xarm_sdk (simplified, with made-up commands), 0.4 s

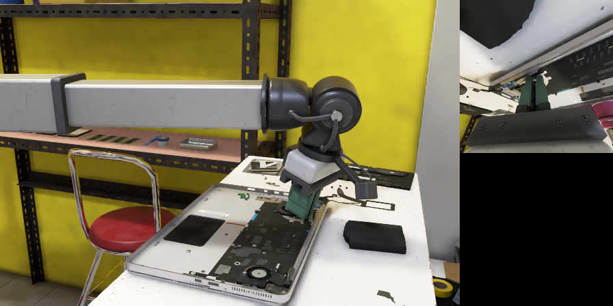R 418 942 28, -24 -12 -96, 47 -88 -1, 4. Camera 1028 590 324, -90 33 -28, 35 94 1
arm.set_servo_cartesian([417.5, 942.1, 27.8, -179.6, 15.8, 28.0])
arm.set_gripper_position(40)

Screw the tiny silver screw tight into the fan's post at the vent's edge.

arm.set_servo_cartesian([417.1, 954.1, 28.1, -179.6, 16.0, -29.1])
arm.set_gripper_position(49)
